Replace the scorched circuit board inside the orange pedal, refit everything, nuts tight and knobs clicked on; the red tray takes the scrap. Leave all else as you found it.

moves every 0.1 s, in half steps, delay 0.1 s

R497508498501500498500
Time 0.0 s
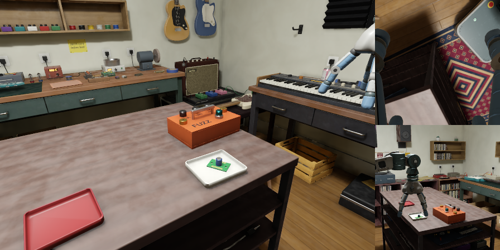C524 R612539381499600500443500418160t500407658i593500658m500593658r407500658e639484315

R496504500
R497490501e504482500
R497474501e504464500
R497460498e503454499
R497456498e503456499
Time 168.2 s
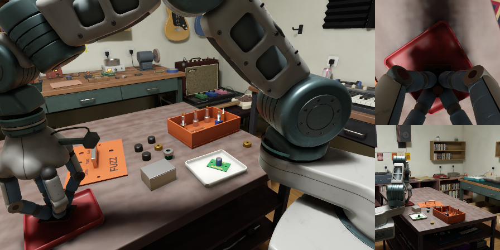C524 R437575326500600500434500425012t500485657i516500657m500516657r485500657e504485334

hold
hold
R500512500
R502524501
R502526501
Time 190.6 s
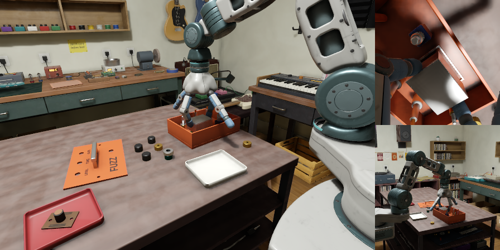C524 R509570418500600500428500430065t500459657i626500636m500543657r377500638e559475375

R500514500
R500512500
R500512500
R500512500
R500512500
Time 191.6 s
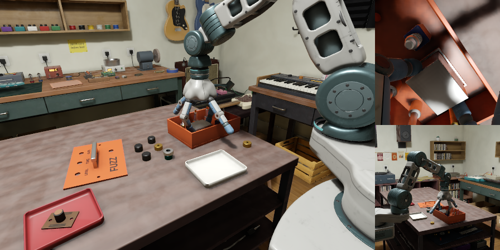C524 R509575418500600500428500430065t500459657i626500636m500543657r377500638e557476376

R500510500
R500514500
R500518500
R500518500
R500520500
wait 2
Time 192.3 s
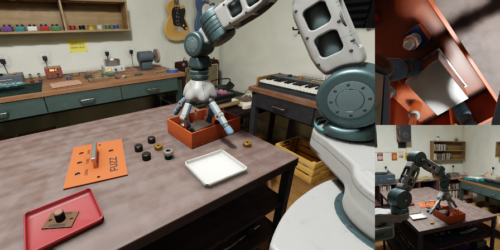C524 R509575418500600501428500430065t500459657i626500636m500543657r377500638e557476377

R500510500t500511498i502500498m500482495r499500499
R500504500t500501500i500500501m500501500r499500500
R500502500t500498500m500502500r499500500
R500498500t500496500m500503500r501500500
R500484500t500496500m500503500r500500499
R500464500r500500499e516494493
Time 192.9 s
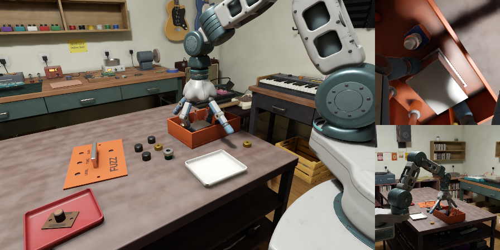C524 R509575418500600500428500430072t500455658i625500637m500546657r377500638e557476376

R500444500t500497500m500501500r499500500e521490489
R502434501i499500501m500501500r499500500
R500444500
R498462499
R500482500
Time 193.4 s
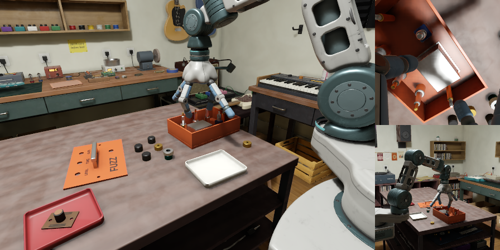C524 R509561418500600500428500430077t500452658i625500637m500548657r376500638e562473373

hold
Rm500501501r499500500
R499502502
hold
R500502500
Rt500497501i498500502m500502501r502500502
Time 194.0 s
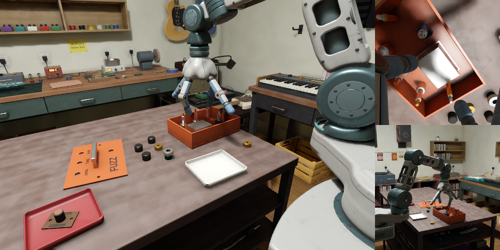C524 R509559418500600500428500430078t500452658i624500638m500549658r376500638e562473373

Rt500487503i491500507m500513503r509500507
Rt500472503i481500514m500528503r519500514
Rt500464499i474500516m500538499r525500516
Rt500473498i478500513m500532497r522500513
Rt500483497i486500507r514500507
hold
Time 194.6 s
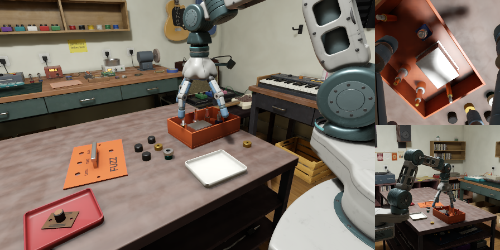C524 R509559418500600500428500430152t500414659i600500655m500585660r400500655e562473373

hold
hold
R495488497t500512500i488500500m500488500r512500500
R483476493500498500500i488500500r512500500
R460480481500494500500t500510499i489500499m500490499r511500499
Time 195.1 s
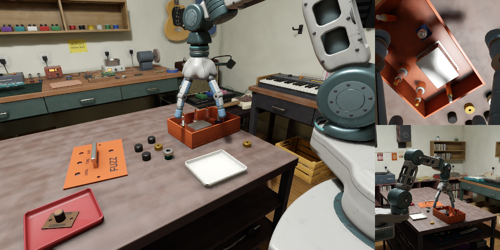C524 R509558418500600500428500430160t500410658i591500658m500591658r409500658e562473373

R435494468500492500500t500510499i489500499m500491499r510500499
R420502462501490498500t500511500i488500500m500490500r511500500
R417502460500488500500t500512500i487500500m500489500r512500500
R418502458500488500500t500512500i487500500m500489500r512500500
R417504460500488500500t500511500i488500500m500489500r512500500
